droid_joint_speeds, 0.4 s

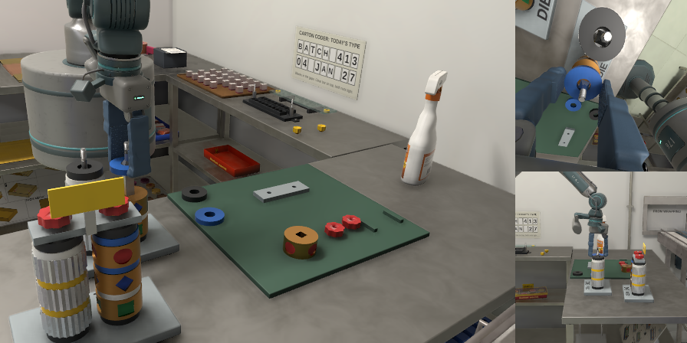R joints 35 43 90 -3 52 -109, 503 -346 164, -10 3 -99, -96 25 10, 55. Torso joints 249. Camera 1083 -844 477, -48 78 -41, 83 55 7

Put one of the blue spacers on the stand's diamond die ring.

[0.00, 0.14, 0.02, -0.01, -0.16, 0.01, 0.55, 0.000]
